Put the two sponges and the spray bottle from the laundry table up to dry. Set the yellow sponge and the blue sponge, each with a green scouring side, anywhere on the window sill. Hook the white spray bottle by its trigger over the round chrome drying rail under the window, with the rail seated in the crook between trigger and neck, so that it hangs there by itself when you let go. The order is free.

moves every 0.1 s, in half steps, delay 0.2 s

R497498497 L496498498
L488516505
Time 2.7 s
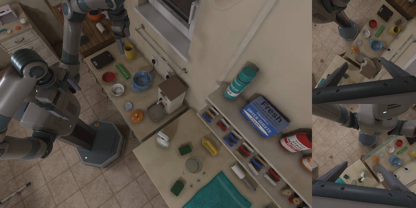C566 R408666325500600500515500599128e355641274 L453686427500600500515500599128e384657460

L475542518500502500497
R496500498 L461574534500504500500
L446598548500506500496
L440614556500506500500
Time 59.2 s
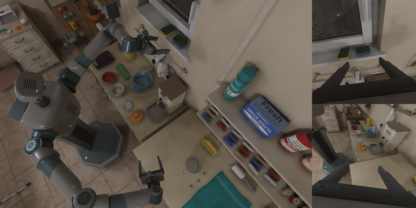C566 R486791281483568571597500524112e414726226 L508707447568553550560500420116e421706479

done
